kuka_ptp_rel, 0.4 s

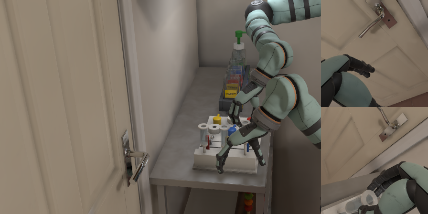R joints 79 31 -79 109 70 -94 113, 437 30 161, 0 0 -100, 96 26 0, 25, tips 13 20 105, 18 57 105, 3 58 105. L joints 27 27 2 115 66 -127 65, 491 293 190, 0 1 -100, -100 -9 0, 81, tips 13 10 103, 18 -89 104, 3 -89 105. Torso joints 339. Base. Camera 649 1265 828, 2 -90 -44, -100 2 -7

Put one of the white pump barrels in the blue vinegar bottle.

R: PTP_REL {A1 4.75, A2 6.17, A3 4.11, A4 3.29, A5 8.87, A6 -2.44, A7 -1.10}
R: GRIP(10.6)
L: PTP_REL {A1 0.06, A2 -0.04, A3 -0.07, A4 0.00, A5 -0.03, A6 -0.07, A7 0.07}
